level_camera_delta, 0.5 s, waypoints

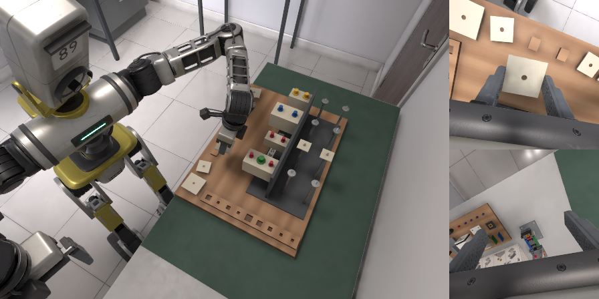R -278 507 66, 0 100 0, 67 0 74, 110. L 5 748 519, -16 98 6, 37 0 93, 52. Base. Camera 877, 0 83 55, 100 0 0

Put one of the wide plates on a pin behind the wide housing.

R500500500 L569419449500506499494 B500500500
